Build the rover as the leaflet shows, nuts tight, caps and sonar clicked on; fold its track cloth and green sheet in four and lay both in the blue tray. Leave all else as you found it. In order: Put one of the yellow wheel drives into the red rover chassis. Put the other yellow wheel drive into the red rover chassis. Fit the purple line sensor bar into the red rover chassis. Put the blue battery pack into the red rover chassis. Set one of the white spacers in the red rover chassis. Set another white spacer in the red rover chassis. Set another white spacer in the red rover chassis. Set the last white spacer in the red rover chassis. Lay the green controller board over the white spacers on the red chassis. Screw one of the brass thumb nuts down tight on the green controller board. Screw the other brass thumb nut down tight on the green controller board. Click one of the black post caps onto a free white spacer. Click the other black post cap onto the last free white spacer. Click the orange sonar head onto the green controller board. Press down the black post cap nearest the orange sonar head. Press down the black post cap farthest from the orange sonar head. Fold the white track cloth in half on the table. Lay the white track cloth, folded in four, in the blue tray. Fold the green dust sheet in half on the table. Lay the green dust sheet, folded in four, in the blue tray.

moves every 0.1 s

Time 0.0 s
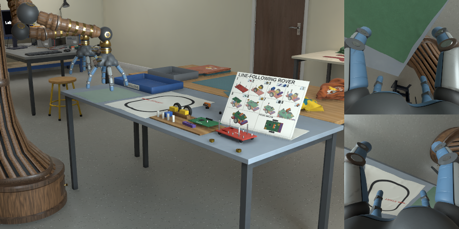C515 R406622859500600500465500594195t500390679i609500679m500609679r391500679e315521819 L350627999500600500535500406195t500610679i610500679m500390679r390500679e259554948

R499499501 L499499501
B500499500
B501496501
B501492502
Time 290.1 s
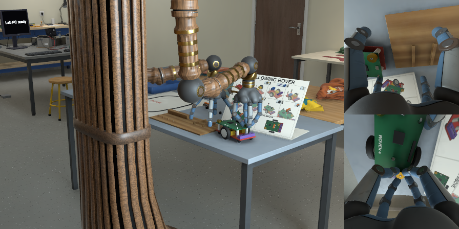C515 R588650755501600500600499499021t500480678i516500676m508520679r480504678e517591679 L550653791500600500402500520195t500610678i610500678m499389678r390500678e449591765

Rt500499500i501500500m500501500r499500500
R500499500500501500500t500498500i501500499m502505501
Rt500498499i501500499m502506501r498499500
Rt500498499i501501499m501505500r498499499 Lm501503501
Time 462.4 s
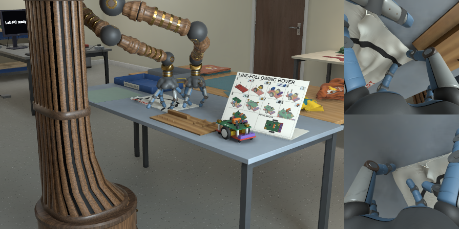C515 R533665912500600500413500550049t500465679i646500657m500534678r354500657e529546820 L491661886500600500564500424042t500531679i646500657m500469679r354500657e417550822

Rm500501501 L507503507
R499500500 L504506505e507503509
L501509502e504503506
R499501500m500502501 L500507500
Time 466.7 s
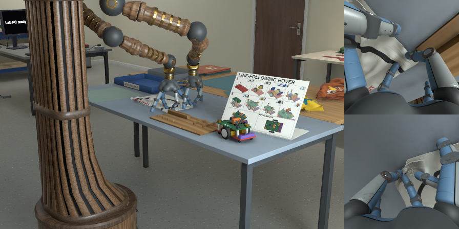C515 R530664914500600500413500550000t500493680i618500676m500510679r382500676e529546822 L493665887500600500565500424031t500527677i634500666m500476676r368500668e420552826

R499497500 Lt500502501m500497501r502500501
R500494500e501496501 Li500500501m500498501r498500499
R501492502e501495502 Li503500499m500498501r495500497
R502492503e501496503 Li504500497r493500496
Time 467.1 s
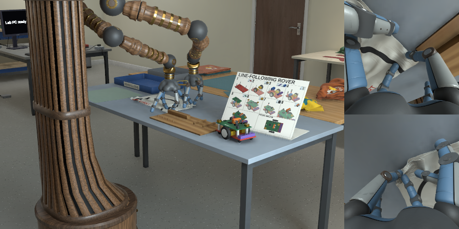C515 R530662915500600500413500549000t500493680i616500677m500510679r384500677e529545822 L494665887500600500565500424034t500528677i636500666m500474677r366500667e420552826

R504493504 Lt500501501i504500497r494500496
R506494505 Li504500496m500498501r495500496
R507496506 Li504500497r495500496
R507497506 Li504500497
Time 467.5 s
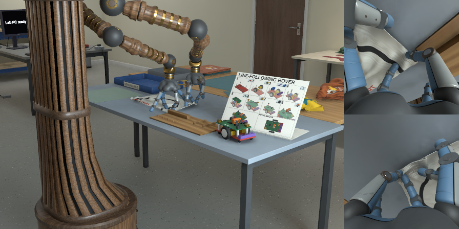C515 R533660917500600500413500549000t500493680i616500677m500510679r384500677e529544824 L494665887500600500565500424036t500528678i640500662m500472678r361500664e420552826

R507498505 Lr494500495
R506499505
R506499505 Li501500499
R505499504 Lt500501501
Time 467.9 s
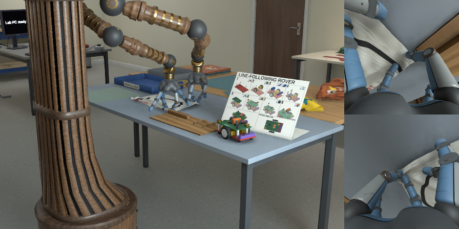C515 R537660919499600500413500549000t500493680i616500677m500510679r384500677e529544826 L494665887500600500565500424036t500528678i643500660m500472678r356500660e420552826

Lr499500499
hold
hold
Lt500501500
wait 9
L498500501t500499500m499502500
L498501501t500492497i497500502m499513495r500499500
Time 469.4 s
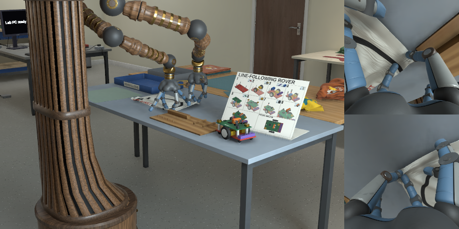C515 R537660919500600500413500549000t500493680i616500677m500510679r384500677e529544826 L493665887500600500565500424036t500528678i643500660m500473678r357500661e420552826

L498501501t500484492i492500506m500524488r503500503
Lt500479488i492500506m500530481r507500505
L498499501i492500506m500521486r509500507
Lt500492496i492500505m500511494r508500506
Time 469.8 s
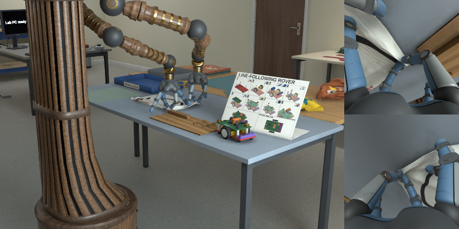C515 R537660919500600500413500549000t500493680i616500677m500510679r384500677e529544826 L493665888500600500565500424000t500513670i635500666m500494667r364500666e420552826

Li492500505r508500505
L498499501t500490495i492500505m500512493r507500504
Lt500486493i492500505m500515492r506500504
Lt500484493i491500505m500516492r508500504
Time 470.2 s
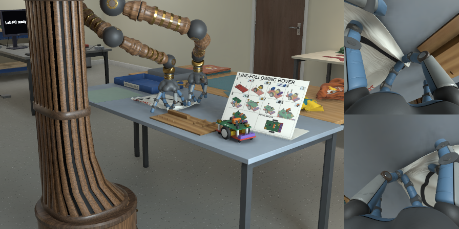C515 R537660919500600500413500549000t500493680i616500677m500510679r384500677e529544826 L493665888500600500565500424000t500513673i625500672m500495668r373500671e420552826

L498499501t500482492i491500504m500518491
L498500501t500481490i493500503m500520488r504500502
L498501501t500480489m500521487r505500502
R499499500 Lt500480488m500523485
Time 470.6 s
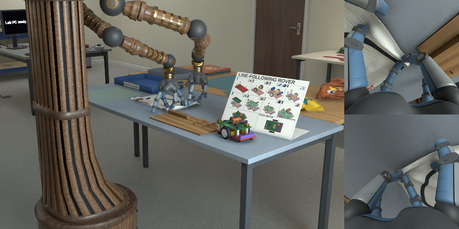C515 R537660919500600500413500549000t500493680i616500677m500510679r384500677e529544826 L493665888500600500565500424000t500512677i616500676m500495673r380500675e420552826

Lt500480487m500523484
Lt500479486r502500501
Lm500524482
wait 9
R499498500 L498497500
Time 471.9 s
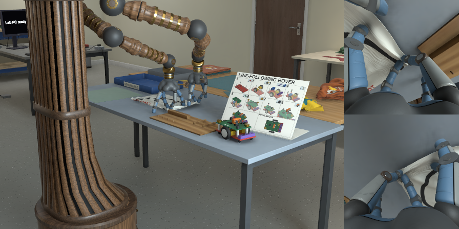C515 R537660919500600500413500549000t500493680i616500677m500510679r384500677e529544826 L493665888500600500565500424000t500512677i616500676m500494674r384500677e420552826

L498493500
R499497500 L498490500
R499496500 L498489500
R499496500 L499489500
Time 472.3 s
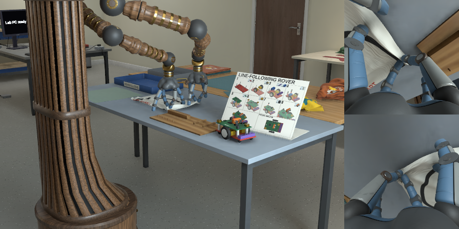C515 R537659919500600500413500549000t500493680i616500677m500510679r384500677e529544826 L492661888500600500564500424000t500512677i616500677m500494674r384500677e420550825

R498496500 L499490501
L499493501
R499498500
hold
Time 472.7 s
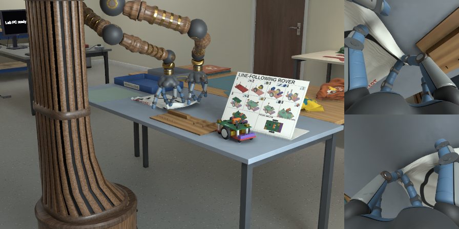C515 R537659919500600500413500549000t500493680i616500677m500510679r384500677e529543826 L493658888500600500565500424000t500512677i616500677m500494674r384500677e420549824

hold
R499497500 L498497500
R499491500e500491502 L498492500e502492502
R498483500e500483502 L499484499e502484502
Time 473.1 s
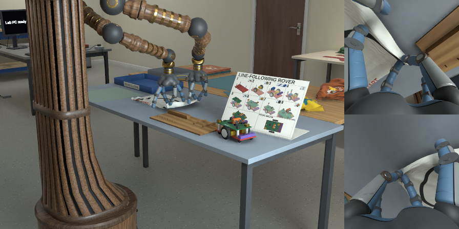C515 R537656919500600500413500549000t500493680i616500677m500510679r384500677e529541826 L493656888500600500565500424000t500512677i616500677m500494674r384500677e420548824

R498477500e500480501 L499477500e502479502
R498475500e500480500 L498475500e502479501
R499477500e500482500 L499477500e502480502
R499480500e499484501 L499480500e502482503
